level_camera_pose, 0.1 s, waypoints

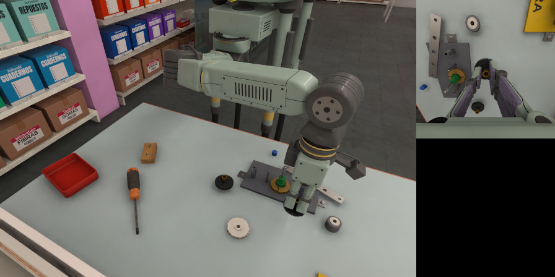R 192 435 329, 0 100 0, -45 0 -89, 15. Base. Camera 520, 0 63 78, 100 0 0
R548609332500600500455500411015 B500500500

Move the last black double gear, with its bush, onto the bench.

R546619328500600500455500411010
